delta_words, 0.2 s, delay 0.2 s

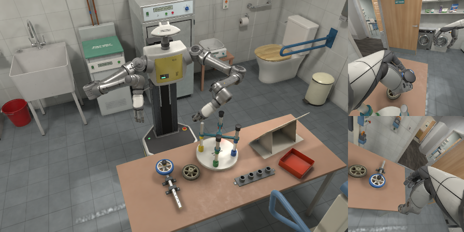R -246 1115 1272, 0 100 -5, 1 -5 -100, 63, tips 12 11 134, 25 90 135, 6 90 135, -11 90 132. L 98 1116 1249, -51 81 27, 56 8 82, 17, tips 15 -26 134, 17 -68 136, 7 -49 67, -11 -46 60. Base. Camera 2207, -2 66 75, 100 3 0

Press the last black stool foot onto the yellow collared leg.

R right 0 tipaway 0 close 1t500501500i500499500m500500500r500500500 L right 40 down 3 away 21 tipaway 10 ccw 4 tipleft 11 close 15t511471491i504528489m500500500r500501500 B500500500
